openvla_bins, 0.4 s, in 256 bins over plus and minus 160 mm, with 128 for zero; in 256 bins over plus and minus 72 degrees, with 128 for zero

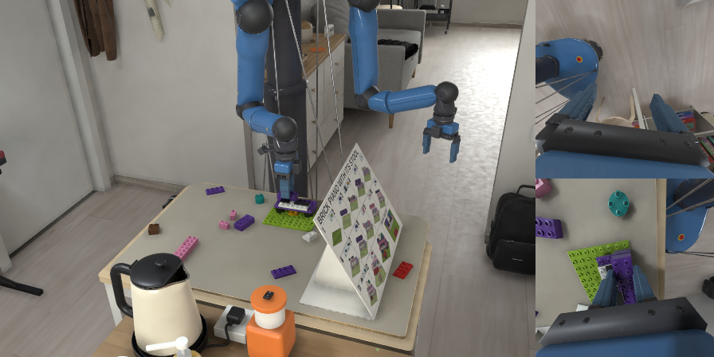R 64 43 1689, 5 87 49, 36 -48 80, 30. L 597 -85 1806, 6 87 49, 67 33 -67, 94. Base. Camera 938, -6 -87 -49

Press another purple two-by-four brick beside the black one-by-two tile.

129 139 135 128 128 128 1 128 128 128 128 128 128 255 128 128 128
